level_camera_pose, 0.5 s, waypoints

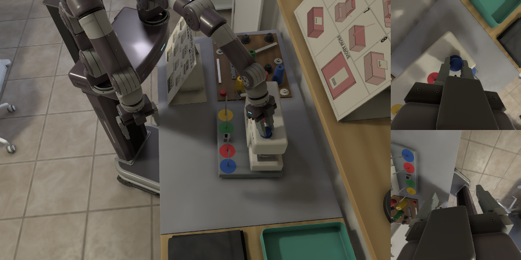R -214 848 576, 0 100 0, -89 0 -46, 94. L 206 956 628, 27 91 -32, -77 1 -63, 29. Base. Camera 1226, -4 83 55, 100 5 0
R446712394500600500411500454094 L552739407527591468423501437029 B500500500

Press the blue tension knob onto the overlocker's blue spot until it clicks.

L552742407527591468423501437017
